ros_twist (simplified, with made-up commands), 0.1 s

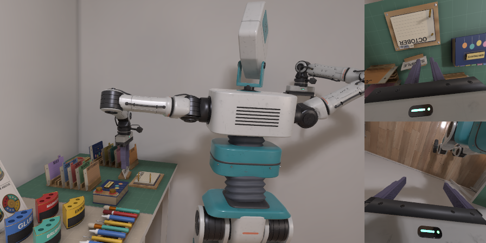R 286 -335 375, 0 0 -100, 0 100 0, 128. L 299 530 83, 2 -5 -100, -98 21 -2, 31. Base. Camera -1027 360 561, 98 -8 -17, -7 -100 6

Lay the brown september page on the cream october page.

right_twist: {linear: {x: 0.000, y: 0.000, z: 0.000}, angular: {x: 0.00, y: 0.00, z: 0.00}}
right_gripper: {position: 0.128}
left_twist: {linear: {x: -0.057, y: 0.104, z: 0.041}, angular: {x: 0.67, y: -0.09, z: 0.01}}
left_gripper: {position: 0.031}
cmd_vel: {linear: {x: 0.000, y: 0.000}, angular: {z: 0.00}}
